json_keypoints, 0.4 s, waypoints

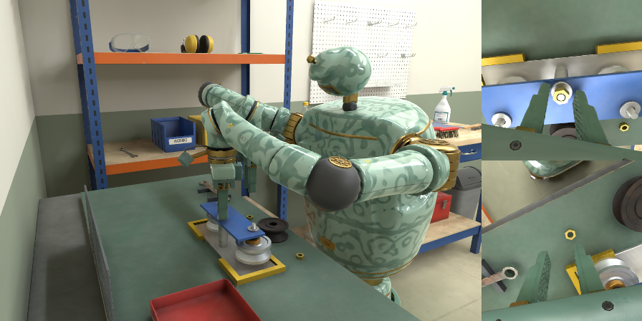R 351 -119 114, -1 1 -100, 22 98 0, 29. L 497 10 116, 0 0 -100, -34 -94 0, 29. Base. Camera 822 716 446, -45 -85 -26, -88 47 0
{"right": {"points": [352.5, -119.3, 234.4, 345.7, -142.6, 114.4, 356.3, -94.7, 114.5]}, "left": {"points": [496.7, 9.5, 236.4, 488.3, -13.3, 116.3, 505.2, 33.1, 116.5]}, "base": [0.0, 0.0, 0.000]}

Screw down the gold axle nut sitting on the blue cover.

{"right": {"points": [351.7, -119.2, 234.1, 345.0, -142.4, 114.0, 355.5, -94.5, 114.2]}, "left": {"points": [497.1, 10.2, 237.5, 511.3, -9.4, 117.4, 482.0, 30.3, 117.6]}, "base": [0.1, 0.1, 0.001]}
